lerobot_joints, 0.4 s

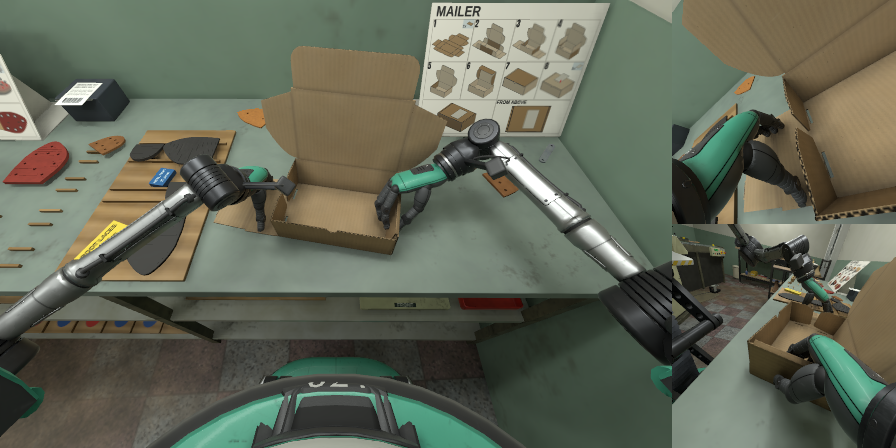R joints 42 39 -40 83 105 -88 -51, 417 -125 33, -44 23 -87, 11 97 20, 8, tips 18 40 122, 22 64 125, 4 63 124, -13 62 121, -28 60 109. L joints 29 45 -41 119 20 -74 50, 482 162 15, 4 0 -100, -100 2 -4, 96, tips 14 14 121, 21 -102 125, 4 -102 125, -12 -103 122, -28 -102 104. Torso joints 259. Base. Head 0 50. Camera 120 0 479, 55 0 -83, 0 -100 0
{"right_j1.pos": 42.0, "right_j2.pos": 38.8, "right_j3.pos": -39.9, "right_j4.pos": 83.5, "right_j5.pos": 104.7, "right_j6.pos": -87.9, "right_j7.pos": -51.3, "right_grip.pos": 9, "right_thumb_x.pos": 18.3, "right_thumb_y.pos": 40.1, "right_thumb_z.pos": 122.2, "right_index_x.pos": 22.2, "right_index_y.pos": 63.9, "right_index_z.pos": 125.4, "right_middle_x.pos": 4.4, "right_middle_y.pos": 63.0, "right_middle_z.pos": 124.2, "right_ring_x.pos": -12.8, "right_ring_y.pos": 61.7, "right_ring_z.pos": 120.9, "right_little_x.pos": -28.3, "right_little_y.pos": 60.4, "right_little_z.pos": 109.2, "left_j1.pos": 28.8, "left_j2.pos": 45.3, "left_j3.pos": -41.5, "left_j4.pos": 119.0, "left_j5.pos": 20.1, "left_j6.pos": -74.5, "left_j7.pos": 50.0, "left_grip.pos": 100, "left_thumb_x.pos": 14.3, "left_thumb_y.pos": 14.5, "left_thumb_z.pos": 120.7, "left_index_x.pos": 21.1, "left_index_y.pos": -102.0, "left_index_z.pos": 125.1, "left_middle_x.pos": 4.2, "left_middle_y.pos": -102.1, "left_middle_z.pos": 125.1, "left_ring_x.pos": -12.2, "left_ring_y.pos": -103.2, "left_ring_z.pos": 121.7, "left_little_x.pos": -28.0, "left_little_y.pos": -102.1, "left_little_z.pos": 103.5, "t1.pos": 258.8, "forward.pos": 0.0, "left.pos": 0.0, "turn_left.pos": 0.0, "pan.pos": 0.0, "tilt.pos": 50.3}

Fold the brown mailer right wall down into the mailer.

{"right_j1.pos": 42.1, "right_j2.pos": 36.8, "right_j3.pos": -40.5, "right_j4.pos": 79.5, "right_j5.pos": 104.8, "right_j6.pos": -88.2, "right_j7.pos": -51.9, "right_grip.pos": 0, "right_thumb_x.pos": 18.2, "right_thumb_y.pos": 49.9, "right_thumb_z.pos": 118.7, "right_index_x.pos": 20.0, "right_index_y.pos": 53.8, "right_index_z.pos": 122.3, "right_middle_x.pos": 4.4, "right_middle_y.pos": 61.1, "right_middle_z.pos": 123.4, "right_ring_x.pos": -11.6, "right_ring_y.pos": 61.9, "right_ring_z.pos": 120.9, "right_little_x.pos": -27.4, "right_little_y.pos": 59.9, "right_little_z.pos": 109.1, "left_j1.pos": 29.1, "left_j2.pos": 44.6, "left_j3.pos": -41.8, "left_j4.pos": 116.8, "left_j5.pos": 21.5, "left_j6.pos": -75.1, "left_j7.pos": 49.4, "left_grip.pos": 89, "left_thumb_x.pos": 15.0, "left_thumb_y.pos": 10.7, "left_thumb_z.pos": 123.0, "left_index_x.pos": 21.1, "left_index_y.pos": -102.0, "left_index_z.pos": 125.1, "left_middle_x.pos": 1.2, "left_middle_y.pos": -98.0, "left_middle_z.pos": 127.8, "left_ring_x.pos": -12.2, "left_ring_y.pos": -103.1, "left_ring_z.pos": 121.8, "left_little_x.pos": -27.9, "left_little_y.pos": -102.2, "left_little_z.pos": 103.8, "t1.pos": 258.0, "forward.pos": -0.1, "left.pos": -0.2, "turn_left.pos": 0.0, "pan.pos": -0.1, "tilt.pos": 50.3}
